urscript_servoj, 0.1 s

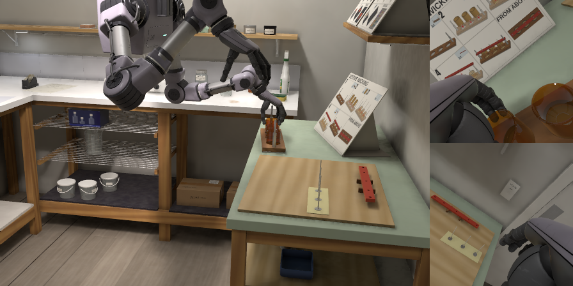R joints 25 47 128 47 -105 28, 483 -393 363, 0 0 -100, 100 0 0, 96, tips 15 -12 123, 26 105 124, 5 106 125, -16 106 122, -40 102 103. L joints -3 10 111 -2 -73 20, 459 347 70, 0 0 -100, -96 -28 0, 49, tips 15 -14 124, 23 -78 125, 5 -79 126, -13 -71 122, -33 -72 109. Torso joints 685. Base. Camera 751 -1702 571, -25 93 -28, 96 26 2
servoj([0.4362, 0.8172, 2.2371, 0.8277, -1.8244, 0.4838]) # right
rq_move(0) # right
set_thumb([0.015, -0.012, 0.123]) # right
set_index([0.026, 0.105, 0.124]) # right
set_middle([0.005, 0.106, 0.125]) # right
set_ring([-0.016, 0.106, 0.122]) # right
set_little([-0.040, 0.102, 0.103]) # right
servoj([-0.0519, 0.1810, 1.9370, -0.0323, -1.2750, 0.3528]) # left
rq_move(125) # left
set_thumb([0.015, -0.014, 0.124]) # left
set_index([0.023, -0.078, 0.125]) # left
set_middle([0.005, -0.079, 0.126]) # left
set_ring([-0.013, -0.071, 0.122]) # left
set_little([-0.033, -0.072, 0.109]) # left
set_torso([0.685])
set_base([0.000, 0.000, 0.0000])

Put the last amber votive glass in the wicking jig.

servoj([-0.0556, 0.1770, 1.9193, -0.0369, -1.2539, 0.3529]) # left
rq_move(165) # left
set_thumb([0.017, -0.032, 0.122]) # left
set_index([0.022, -0.067, 0.124]) # left
set_middle([0.005, -0.072, 0.124]) # left
set_little([-0.034, -0.072, 0.109]) # left
set_base([0.000, 0.000, -0.0001])
